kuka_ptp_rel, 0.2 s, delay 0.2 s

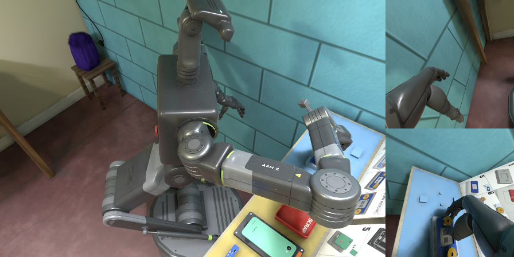R joints 111 38 -109 115 57 -62 77, 512 -95 846, 0 -1 -100, 98 21 0, 17, tips 7 29 123, 24 62 125, 5 60 125, -10 42 56, -22 42 51. L joints 48 84 -113 131 -27 -51 110, 238 325 611, 0 0 -100, -100 0 0, 96, tips 15 12 123, 21 -106 124, 4 -106 125, -13 -107 122, -28 -104 102. Torso joints 194. Base. Camera 51 -672 1688, -1 66 -75, 99 -8 -9

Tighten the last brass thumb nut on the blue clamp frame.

R: GRIP(37.0)
R: SET_thumb({thumb_x 5.4, thumb_y -8.3, thumb_z 0.0})
R: SET_index({index_x 0.1, index_y 7.4, index_z -0.1})
R: SET_middle({middle_x 1.0, middle_y 12.4, middle_z 0.3})
R: SET_ring({ring_x 0.9, ring_y -0.8, ring_z 3.5})
R: SET_little({little_x 0.7, little_y -2.0, little_z 5.1})
L: PTP_REL {A1 0.00, A2 -0.02, A3 0.00, A4 0.03, A5 0.03, A6 -0.05, A7 -0.04}
SET_base({forward 0.1, left 0.3, turn_left 0.04})
